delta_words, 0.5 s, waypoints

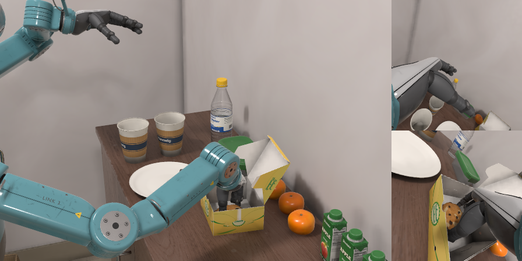R 76 784 1200, 1 100 1, 43 -2 90, 56, tips 14 -2 124, 15 93 126, 6 45 65. L -180 407 1448, 86 36 -36, -40 3 -92, 96, tips 15 12 123, 21 -106 124, 4 -106 125. Camera 799, 0 43 90, 100 1 0

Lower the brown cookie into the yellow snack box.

R up 1 tipaway 0 open 3t500497500i500503500m500500500 L left 1 up 1 tipaway 0
